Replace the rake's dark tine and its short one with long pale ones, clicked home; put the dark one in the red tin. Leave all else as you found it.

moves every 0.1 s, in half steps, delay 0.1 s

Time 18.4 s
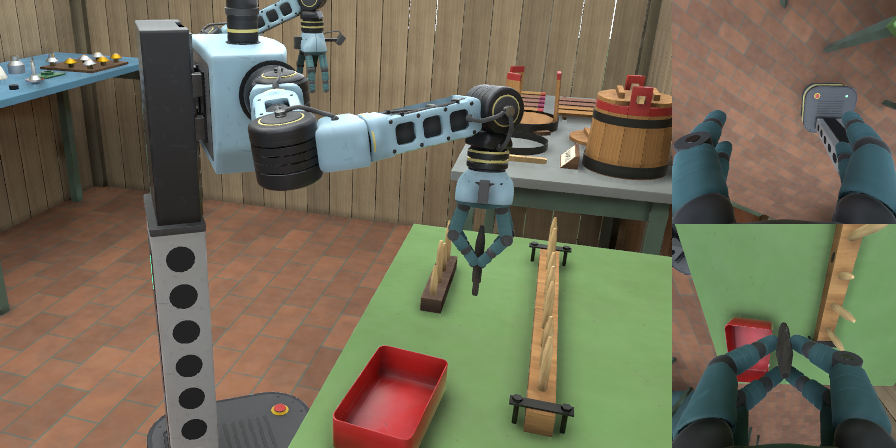C522 R556605478497599485597499474009t519488630i519513631m481507628r481494628e484561468 L489582705500600500530500405112t519566631i519434631m481434631r481566631e421561714

R402500386491498504500e399486510
R404500387491498504500
R405498386491498504500
R407502387491498504500
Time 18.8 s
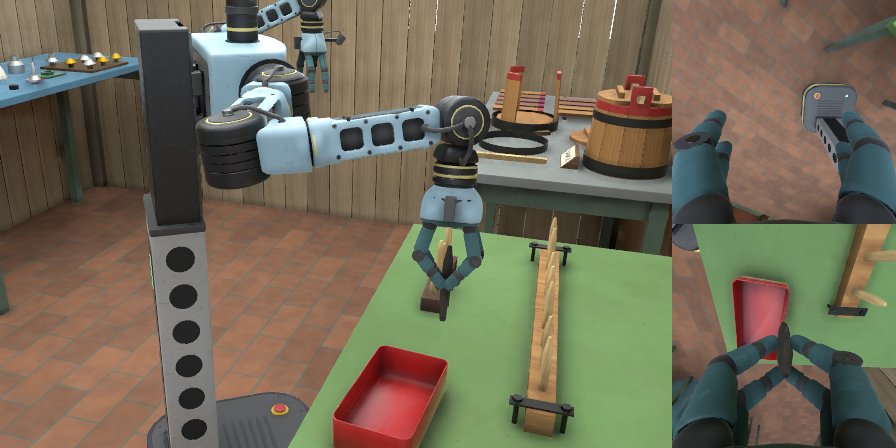C522 R541605460496598481597499475009t519488630i519513631m481507628r481494628e467560469 L489582705500600500530500405112t519566631i519434631m481434631r481566631e421560714

R410510393491498504500
R428536418e448502518
R450560443e466512515
R473580470
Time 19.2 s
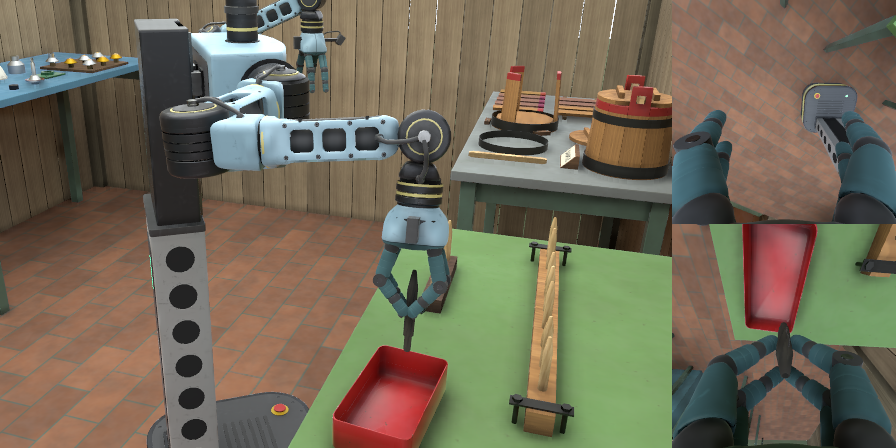C522 R526606442494597477597500476009t519488630i519513631m481507628r481494628e455558472 L489582705500600500530500405112t519566631i519434631m481434631r481566631e421560714

R489584487497500501500
R497574498
R499556502
R499532502
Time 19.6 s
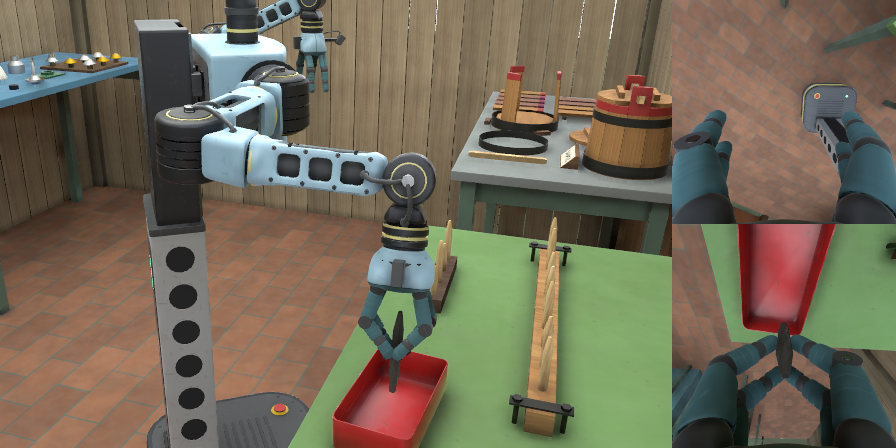C522 R523619438494597475597500477009t519488630i519513631m481507628r481494628e454561473 L489582705500600500530500405112t519566631i519434631m481434631r481566631e421561714

hold
R500504500
hold
hold
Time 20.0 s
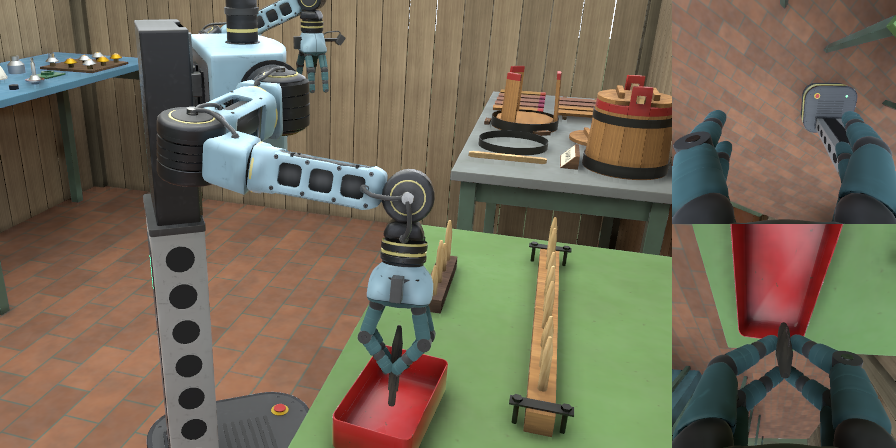C522 R523624438494597475597500477009t519488630i519513631m481507628r481494628e454561473 L489582705500600500530500405112t519566631i519434631m481434631r481566631e421561714

hold
hold
R501500503
hold
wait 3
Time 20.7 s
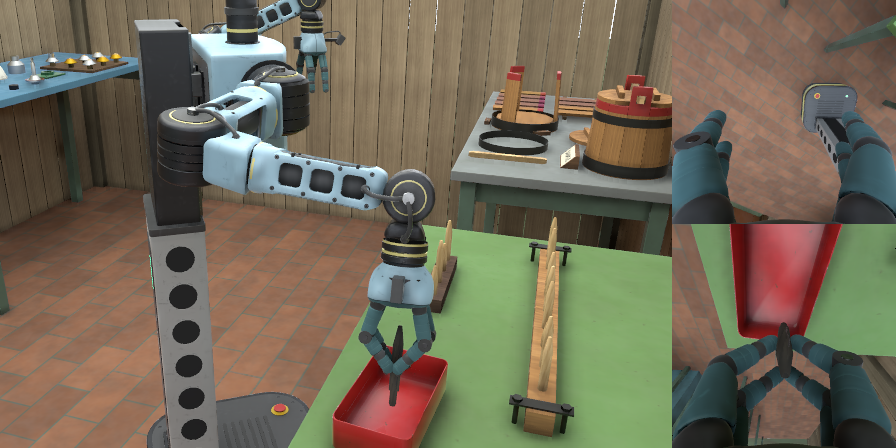C522 R523624439494597475597500477009t519488630i519513631m481507628r481494628e454561473 L489582705500600500530500405112t519566631i519434631m481434631r481566631e421561714

R497512501t500506498i500488495m500498499r500502499
R496528500500502500500i500489496m500499499r500501499
R491550499500504500500t500505499i500490497m500500499r500499500e496514502
R488566500i500491497m500501500
R488568500500504500500t500505499i500492497
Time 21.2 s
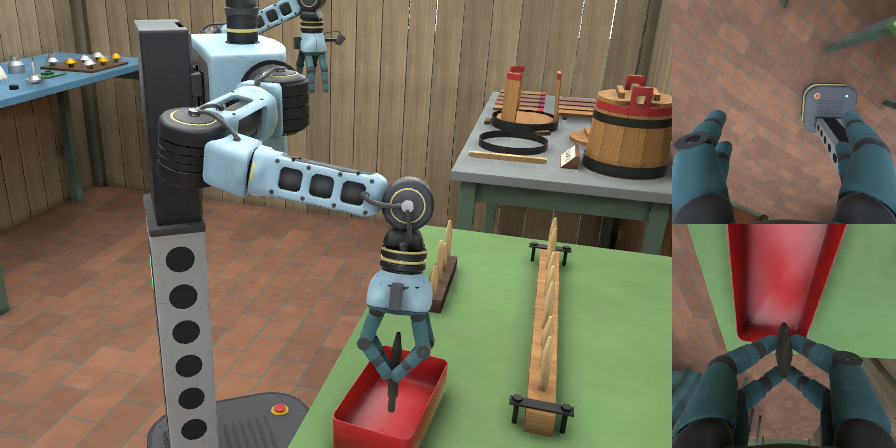C522 R523627439494597475597500476009t519487631i519513631m481507628r481493628e454562473 L489582705500600500530500405112t519566631i519434631m481434631r481566631e421561714

R492564505
R499550513r500499500
R505538524t500505498
R509532536i500493497m500501500
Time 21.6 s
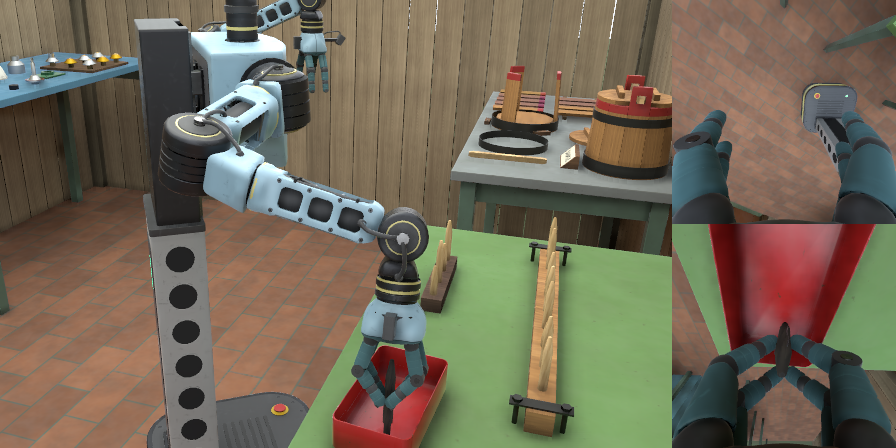C522 R522638439493597475597500474009t519487631i519513631m481508628r481492628e455564473 L489582705500600500530500405112t519566631i519434631m481434631r481566631e421560714

R511530541
R510530538t500504498e505512499
R508526530
R504518521m500500501
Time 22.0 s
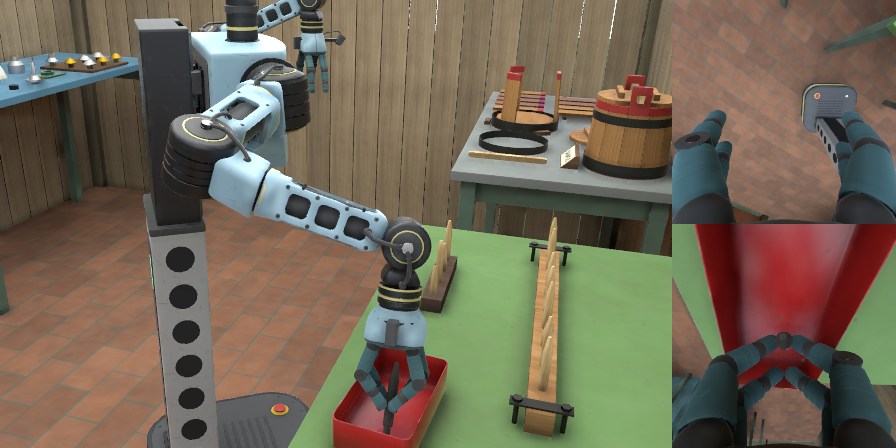C522 R523643445493597475597500474009t519487631i519513631m481509628r481492628e456565472 L489582705500600500530500405112t519566631i519434631m481434631r481566631e421560714

hold
hold
R500500500
hold
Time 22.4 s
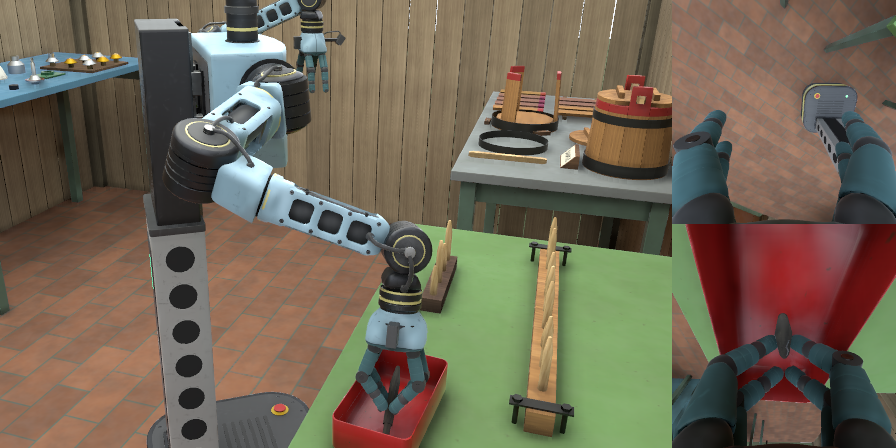C522 R524646447493597475597500474009t519487631i519513631m481509629r481492628e457566472 L489582705500600500530500405112t519566631i519434631m481434631r481566631e421560714

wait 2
Rt500503499i500495498
Rt500501500i500498500
Rt500499500i500501500m500501500r500499500
Rt500497500i500503500m500504500r500497500
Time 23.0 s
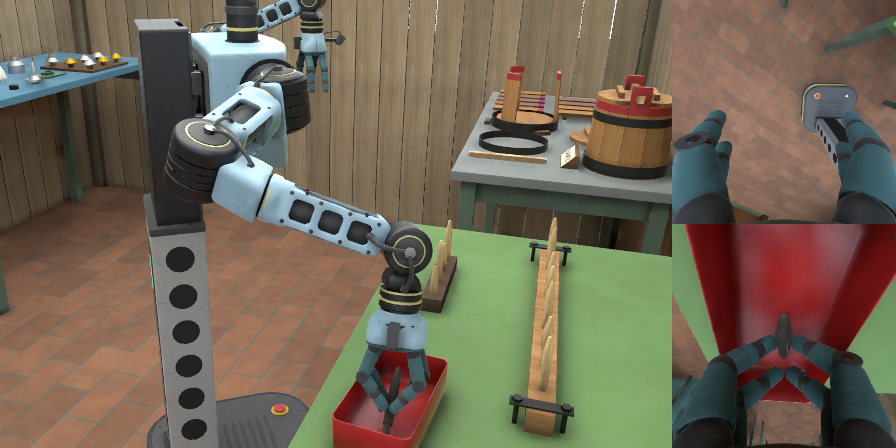C522 R524646447493597475597500474011t519487631i519514631m481509629r481492628e457566472 L489582705500600500530500405112t519566631i519434631m481434631r481566631e421560714

Rt500495499i500505499m500506500r500494500
Rt500491500i500508500m500510501r500490502
Rt500493500m500510501r500490502
Rm500508501r500492502
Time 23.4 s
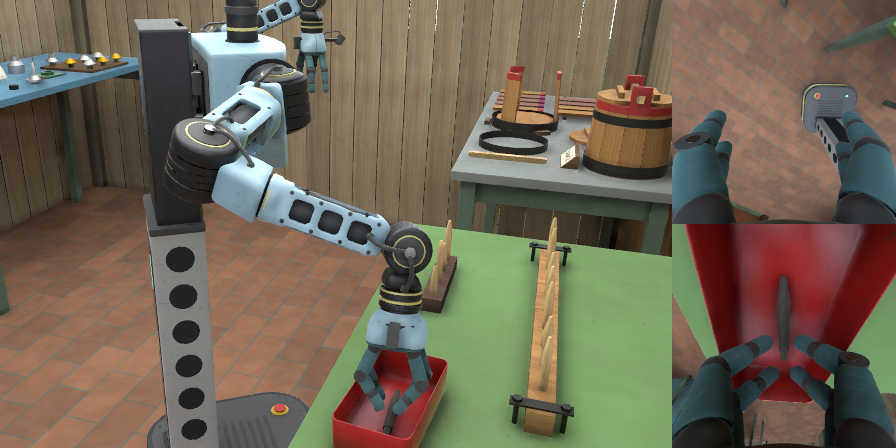C522 R524646447493597475597500474023t519480631i519519631m481516630r481485629e457566472 L489582705500600500530500405112t519566631i519434631m481434631r481566631e421560714

R500498500m500505501
R500486500r500497501
R500468500
R498438499
